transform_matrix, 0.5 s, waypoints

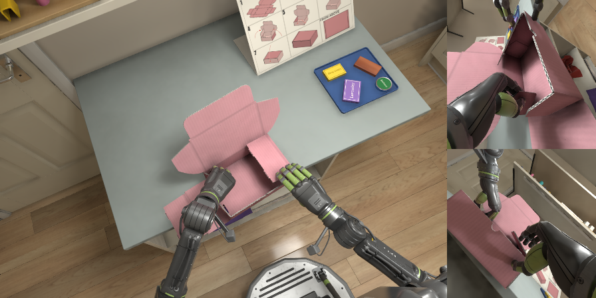R 431 -88 933, 83 14 -54, 47 34 81, 46, tips 15 15 124, 21 77 125, 4 75 125, -13 76 122, -28 78 109. L 516 95 895, 44 10 -89, -37 92 -8, 0, tips 15 -49 119, 19 -60 125, 4 -57 124, -12 -53 121, -28 -56 109. Base. Camera 215 115 1867, 38 -8 -92, -40 -91 -9
right matrix: -0.295 0.471 0.831 0.431 0.929 0.343 0.136 -0.088 -0.221 0.813 -0.539 0.933; gripper: 0.046; thumb: 0.015 0.015 0.124; index: 0.021 0.077 0.125; middle: 0.004 0.075 0.125; ring: -0.013 0.076 0.122; little: -0.028 0.078 0.109
left matrix: -0.818 -0.372 0.438 0.516 -0.367 0.925 0.100 0.095 -0.443 -0.079 -0.893 0.895; gripper: 0.000; thumb: 0.015 -0.049 0.119; index: 0.019 -0.060 0.125; middle: 0.004 -0.057 0.124; ring: -0.012 -0.053 0.121; little: -0.028 -0.056 0.109
base: 0.000 0.000 0.000

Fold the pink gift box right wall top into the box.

right matrix: -0.317 0.463 0.827 0.432 0.921 0.359 0.152 -0.086 -0.227 0.810 -0.541 0.931; gripper: 0.023; thumb: 0.016 0.025 0.124; index: 0.021 0.072 0.125; middle: 0.004 0.073 0.125; ring: -0.013 0.071 0.122; little: -0.027 0.073 0.109
left matrix: -0.830 -0.372 0.415 0.514 -0.358 0.927 0.114 0.096 -0.427 -0.054 -0.903 0.880; thumb: 0.020 -0.074 0.102; index: 0.020 -0.038 0.115; middle: 0.004 -0.048 0.120; ring: -0.012 -0.049 0.119; little: -0.028 -0.056 0.110
